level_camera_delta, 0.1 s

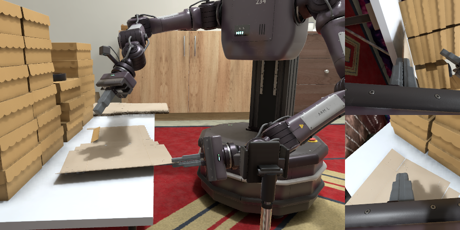R -203 152 760, -40 67 -63, -78 10 62, 0. L 10 275 678, -99 10 -6, -12 -93 34, 1. Camera 616, 0 22 98, 100 0 0

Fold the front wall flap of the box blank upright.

R500500500500500500501 L499490507472499491504
